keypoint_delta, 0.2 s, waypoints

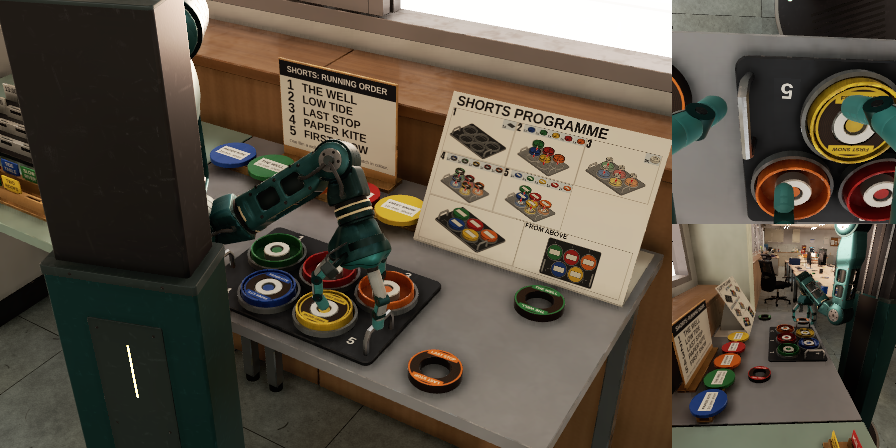R 18 875 1156, -1 100 1, -48 -1 88, 100, tips 0 -58 152, 51 29 152, -50 29 152. Base. Camera 954, -1 53 85, 100 2 0

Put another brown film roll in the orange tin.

R543499466510499498494501499t500500500i500500500m500500500 B500500500
